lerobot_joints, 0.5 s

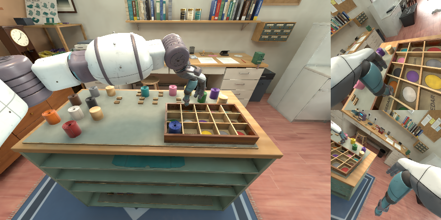R joints 36 81 48 116 88 -103 20, 511 -557 336, 0 0 -100, 100 0 0, 119, tips 21 -14 152, 30 130 154, 6 130 155. L joints 128 30 -85 102 73 -63 33, 765 -91 117, 1 -1 -100, -72 69 -2, 68, tips 21 -14 153, 30 -102 155, 6 -102 155. Torso joints 288. Base. Head 4 38. Camera 262 6 430, 79 6 -61, 7 -100 0
{"right_j1.pos": 35.7, "right_j2.pos": 81.3, "right_j3.pos": 48.4, "right_j4.pos": 115.8, "right_j5.pos": 88.4, "right_j6.pos": -103.0, "right_j7.pos": 19.6, "right_grip.pos": 100, "right_thumb_x.pos": 21.3, "right_thumb_y.pos": -13.6, "right_thumb_z.pos": 151.9, "right_index_x.pos": 29.9, "right_index_y.pos": 129.6, "right_index_z.pos": 153.6, "right_middle_x.pos": 5.8, "right_middle_y.pos": 130.3, "right_middle_z.pos": 154.5, "left_j1.pos": 127.7, "left_j2.pos": 29.6, "left_j3.pos": -84.8, "left_j4.pos": 102.5, "left_j5.pos": 73.0, "left_j6.pos": -62.8, "left_j7.pos": 33.4, "left_grip.pos": 57, "left_thumb_x.pos": 21.3, "left_thumb_y.pos": -13.7, "left_thumb_z.pos": 153.2, "left_index_x.pos": 30.2, "left_index_y.pos": -102.1, "left_index_z.pos": 154.8, "left_middle_x.pos": 5.5, "left_middle_y.pos": -102.2, "left_middle_z.pos": 154.9, "t1.pos": 288.0, "forward.pos": 0.0, "left.pos": 0.0, "turn_left.pos": 0.0, "pan.pos": 4.0, "tilt.pos": 37.6}

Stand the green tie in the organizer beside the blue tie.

{"right_j1.pos": 35.7, "right_j2.pos": 81.1, "right_j3.pos": 48.4, "right_j4.pos": 115.8, "right_j5.pos": 88.4, "right_j6.pos": -103.0, "right_j7.pos": 19.6, "right_grip.pos": 100, "right_thumb_x.pos": 21.3, "right_thumb_y.pos": -13.5, "right_thumb_z.pos": 151.9, "right_index_x.pos": 30.0, "right_index_y.pos": 129.5, "right_index_z.pos": 153.6, "right_middle_x.pos": 5.7, "right_middle_y.pos": 130.2, "right_middle_z.pos": 154.5, "left_j1.pos": 127.1, "left_j2.pos": 17.6, "left_j3.pos": -84.9, "left_j4.pos": 80.9, "left_j5.pos": 74.6, "left_j6.pos": -60.1, "left_j7.pos": 25.1, "left_grip.pos": 57, "left_thumb_x.pos": 21.2, "left_thumb_y.pos": -13.0, "left_thumb_z.pos": 153.9, "left_index_x.pos": 30.1, "left_index_y.pos": -101.7, "left_index_z.pos": 154.8, "left_middle_x.pos": 5.5, "left_middle_y.pos": -102.3, "left_middle_z.pos": 154.9, "t1.pos": 288.7, "forward.pos": 0.0, "left.pos": 0.0, "turn_left.pos": 0.0, "pan.pos": 3.8, "tilt.pos": 37.6}
